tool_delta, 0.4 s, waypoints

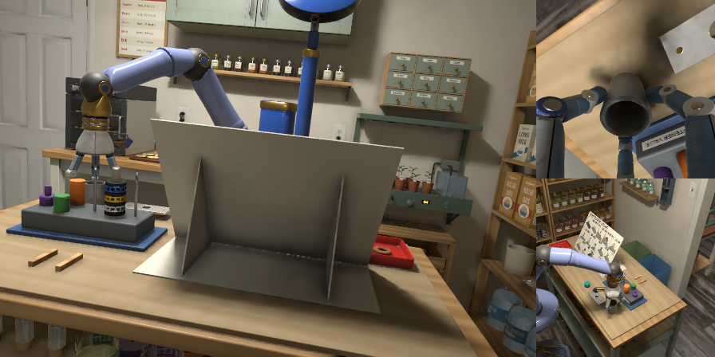R -418 246 931, 0 100 0, 39 0 -92, 52, tips 0 -33 147, 30 17 147, -30 17 147. Base. Camera 313, 2 18 98, 99 -11 0

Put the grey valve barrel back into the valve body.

R500500500500500500481t500519494i479488491m522487491 B500500500
